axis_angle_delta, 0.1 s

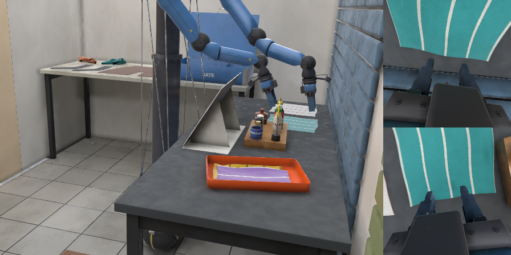R 502 224 92, 33 19 -93, 50 -87 0, 49. L 670 321 93, 18 10 -98, -50 87 0, 49. Base. Camera 1792 -1415 568, -73 62 -29, 64 77 4

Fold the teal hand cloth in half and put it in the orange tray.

right position: 0.0 0.0 -2.1
left position: 0.0 0.0 -2.2
